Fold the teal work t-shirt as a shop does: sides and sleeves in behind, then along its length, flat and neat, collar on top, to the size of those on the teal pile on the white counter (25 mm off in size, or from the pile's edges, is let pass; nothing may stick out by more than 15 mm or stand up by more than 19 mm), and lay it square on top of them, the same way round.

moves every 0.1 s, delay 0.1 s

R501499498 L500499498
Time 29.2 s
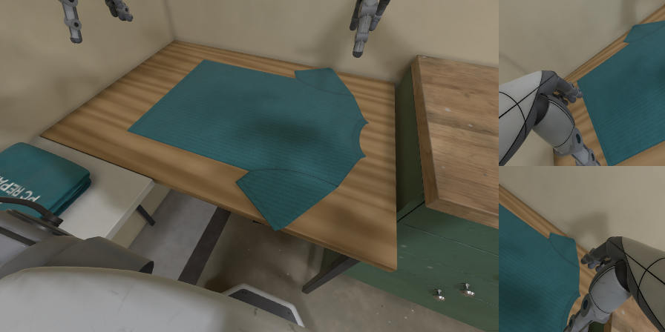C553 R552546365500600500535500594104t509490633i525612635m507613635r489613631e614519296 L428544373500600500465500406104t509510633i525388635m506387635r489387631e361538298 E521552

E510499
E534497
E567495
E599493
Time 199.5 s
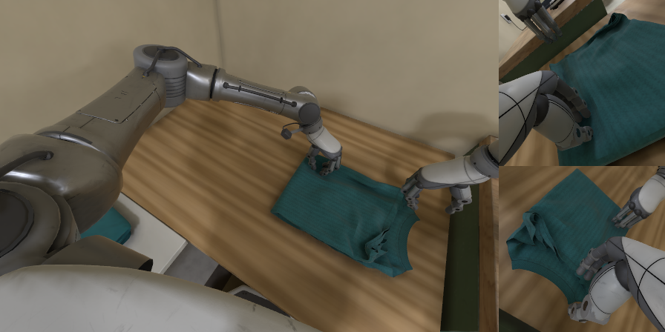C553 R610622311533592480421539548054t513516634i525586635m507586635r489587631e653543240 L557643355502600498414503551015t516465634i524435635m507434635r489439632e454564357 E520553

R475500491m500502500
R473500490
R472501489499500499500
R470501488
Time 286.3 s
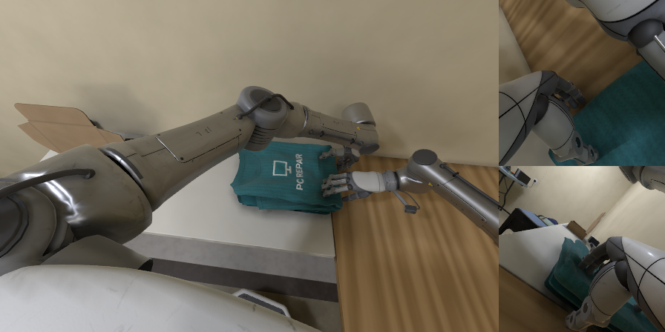C553 R573663342452587510413452507080t511503634i525599636m507599636r488600631e633600259 L577663378455587522412453504077t511496634i525402636m507402635r488402631e502576337 E520553

R491500500 L490499500e497498504
R491500500 L491499500500500501500
R492499500 L491498500
R492499500 L491499499
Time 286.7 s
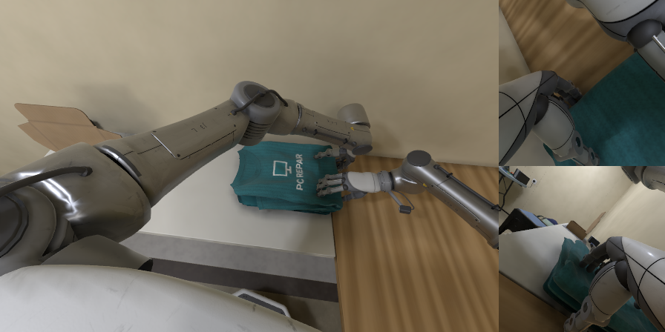C553 R570664342453588509413452507088t510499634i525603636m507603636r488603631e632600260 L574664379454586522412452504088t510501634i525397636m507397635r488397631e499574340 E520553

R492499500 L491499500
R492499500 L491499500
R492499500 L491498500
R492499500 L492499499
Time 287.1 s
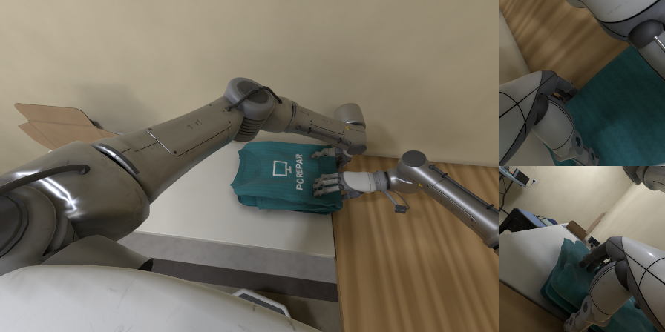C553 R567664342453588509413452507088t510498634i525603636m507603636r488603631e631601260 L571664379454586522412452504089t510501634i525397636m507397635r488397631e496574342 E520553

R492499500t500501500 L491499499
R492498500t500501500 L491499500
R491498500t500502499e498499506 L491499500m500501500
R492499500 L492498500
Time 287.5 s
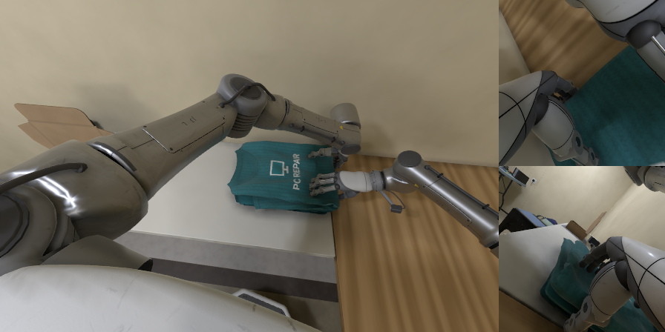C553 R564664343453588509413452507089t510498634i525603636m507603636r488603631e631601261 L568664379454586522412452504089t510501634i525396635m507396635r488397631e492573344 E520553

hold
L497499499m499502500
hold
hold
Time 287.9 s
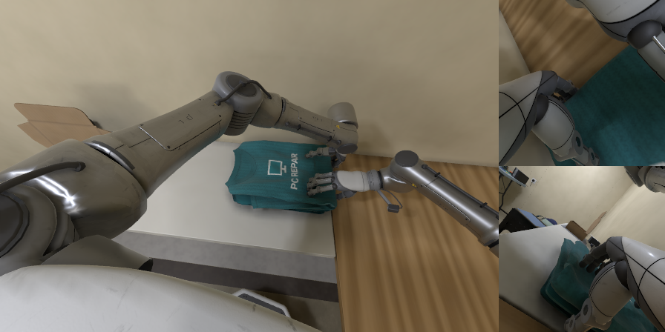C553 R563664343453588509413452507087t510499633i525603636m507603636r488603631e631600261 L567663379454586522412452504089t510501634i525396635m507396635r488397631e491573345 E520553

hold
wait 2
R495499500t500501501 L495498499
R491499500 L492498500m501502500
R490499500 L490499500
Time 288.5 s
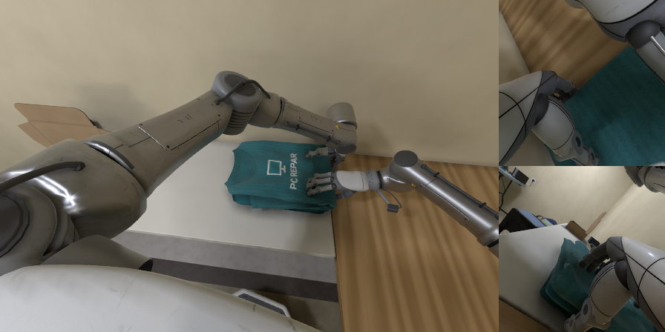C553 R561664343453588510413452507088t510499634i525603636m507603636r488603631e630601262 L565663380454586522412452504089t510501634i525397635m506397635r488397631e489572346 E520553

R490499500 L490499500
R491499500 L491499500
R491499500 L491499500m500501500
R491499500t500501500 L490498500
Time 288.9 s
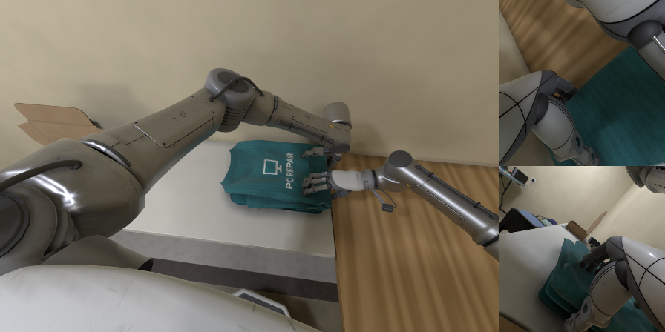C553 R558664343453588510413452507087t510499634i525603636m507603636r488603631e630601263 L562663380454586522412452504088t510501634i525397635m507397635r488397631e486572348 E520553

R491499500 L490498500
R491499500 L490499500
R491499500 L491499499e497498502
R491498500 L491499500m499501500
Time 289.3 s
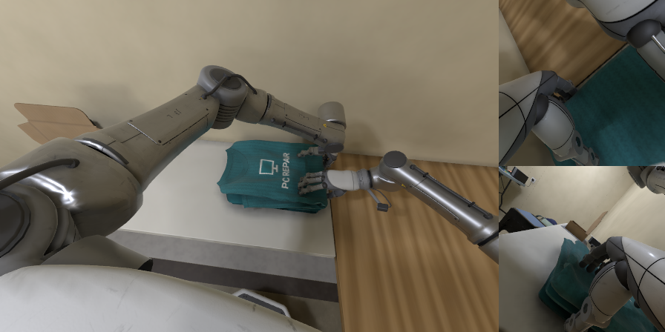C553 R555664343453588509413452507087t510499634i525603636m507603636r488603631e629602264 L558663380454586522412452504089t510501634i525397635m507397635r488397631e482571349 E520553

R491498500 L491499500
R494499500
hold
Li500501500
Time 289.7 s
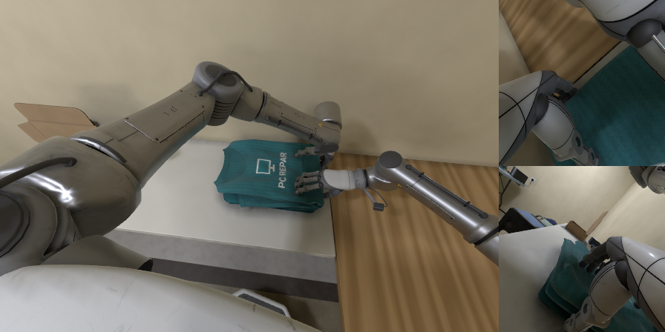C553 R553664344453588509413452507087t510499634i525603636m507603636r488603631e628602264 L557663380454586522412452504089t510501634i525397635m506397635r488397631e481570350 E520553

R499499499
Lm500501500
L500495499m501500500
Rt500500499 L505489499
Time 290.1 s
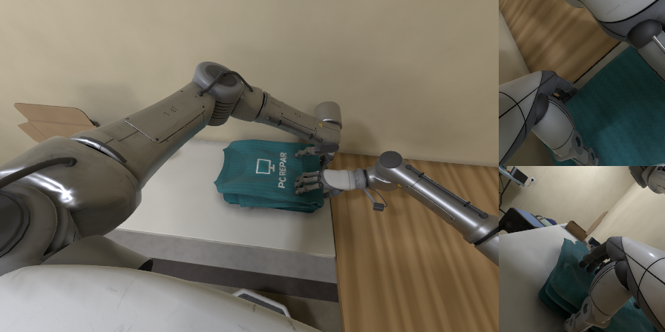C553 R552664344453588509413452507087t510499634i525603636m507603636r488603631e628602264 L557663380454586522412452504088t510501634i525397635m506397635r488397631e481570350 E520553

L507484498500500499500
L506482498
Rt500500501 L501480499500500498500
Rt500500501 L497477499500500496500
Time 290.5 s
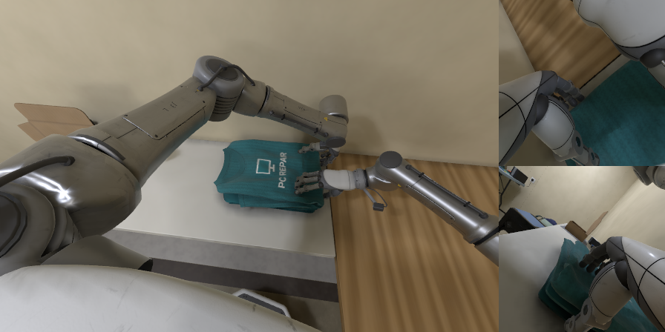C553 R552664344453587510413452507088t510499633i525603636m507603636r488603631e628602264 L559656380456587522411454504088t510501634i525397635m507397635r488397631e481566351 E520553

L494474500499499495500
L492473500498499495500e482484507
L490473500498500495500t500498500i500503500m500503500r500503500e480483507
L488472501499500494500t501495500i500507500m500507500r500507500
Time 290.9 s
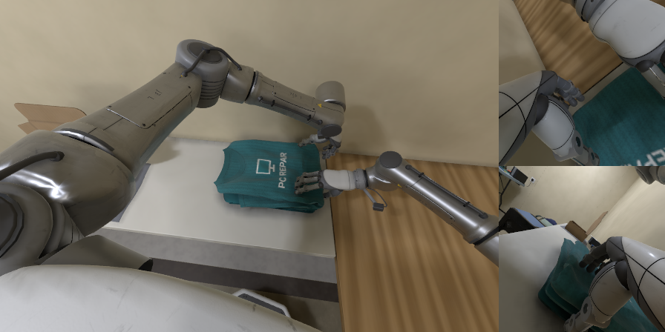C553 R552664344453588510413452507088t510499634i525603636m507603636r488603631e628602264 L557645380463590521408461504087t510501634i525398635m507398635r488398631e472559355 E520553

L486472501499500494500t501492500i500510500m500510500r500510500
L485473501499500495500t502490500i500510500m500511500r500511500
L483475501499500495500t502490500i500510500m500511500r500511500
L480474502498500495500t502490500i500505500m500505500r500505500
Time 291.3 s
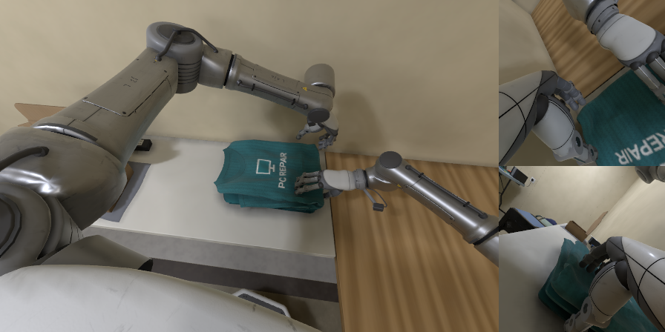C553 R553664344453588509413452507088t510499634i525603636m507603636r488603631e628602264 L552634381471593520405469505063t512490634i525411635m507411635r488411631e460553357 E520553

L476474502498501496500t501491500i500505500m500505500r500505500
L473474503499501496500t500497500i500504500m500504500
L471476503499501496500t500497500r500503500e467485500
L470477503499501496500t500497500i500503500
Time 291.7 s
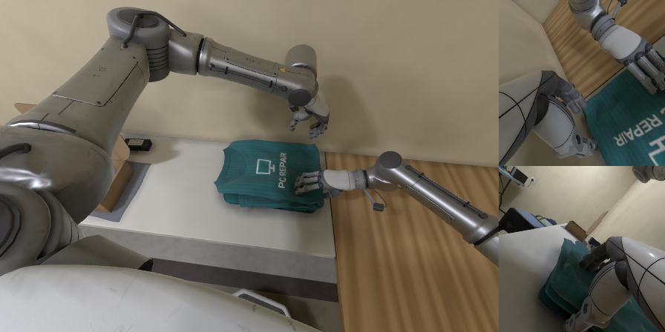C553 R553664344453588509413452507088t510499634i525603636m507603636r488603631e628603264 L541624382477596519403476507050t513483634i525416635m507417635r489416631e445548358 E520553

L469479503499500496500t500499500i500501500
L468482503499500495500
L468483504499501495500
Rt500501500 L468486504499501496500
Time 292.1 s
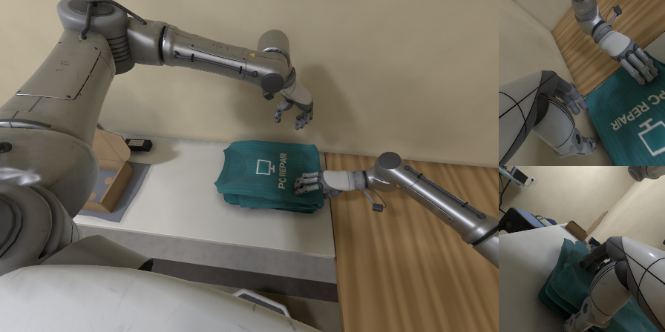C553 R553665344453588509413452507088t510499634i525603636m507603636r488603631e628603264 L528616384485597519402483508048t513482634i525417636m507417635r489416631e428544356 E520553

L470489503498500496500
L471492503499500496500
L471493503499501497500
L471493502499501497500e476494490
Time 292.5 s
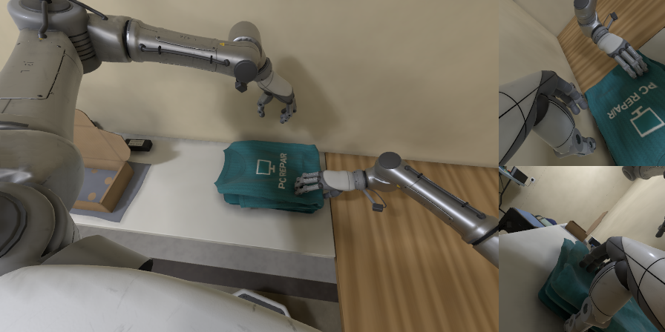C553 R553665344453588509413452507088t510499634i525603636m507603636r488603631e628603264 L516612386491598517401489509049t513482634i525417636m507417635r489416631e415542351 E520553

L472494502499501497500
L473494502499500497500
L474494503500500497500
Rt500502500 L475496502500500497500
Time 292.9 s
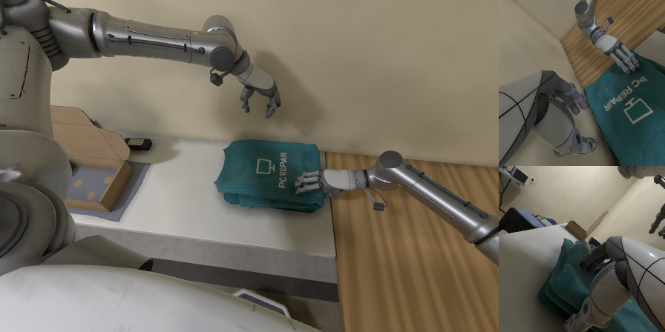C553 R553664344453588509413452507088t510499634i525603636m507603636r488603631e629602264 L504609387496598517401494510049t513482634i525417636m507417635r489416631e404539346 E520553

L476497502499501497500
L477498502499501498500
L480498502500500498500
L481498501500500498500
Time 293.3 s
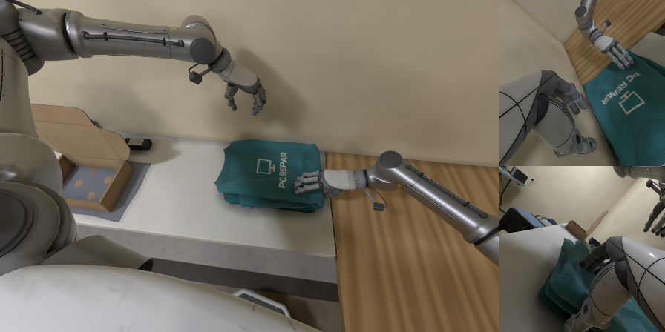C553 R553664344453588509413452507088t510499634i525603636m507603636r488603631e629602264 L496608388500599516401498511049t513482634i525417636m507417635r489416631e398539342 E520553

L486499500
L494499499
L499499499
L500499499500500500500
